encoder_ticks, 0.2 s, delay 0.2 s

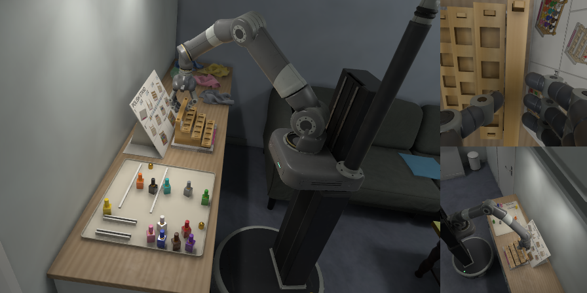R joints 35 46 -18 82 0 62 -64, 504 -466 949, 1 -1 -100, 98 -18 2, 25, tips 0 -25 176, 30 23 178, 0 23 178, -30 24 178. Torso joints 797. Base. Camera 558 920 1687, -16 -81 -57, -99 10 13
2441,2571,1842,2984,2042,2758,1325,25,0,-25,176,30,23,178,0,23,178,-30,24,178,797,0,0,2048

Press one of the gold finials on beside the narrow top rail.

2439,2556,1839,2979,2029,2783,1321,35,0,-30,176,30,29,178,0,28,178,-30,28,178,797,0,0,2048
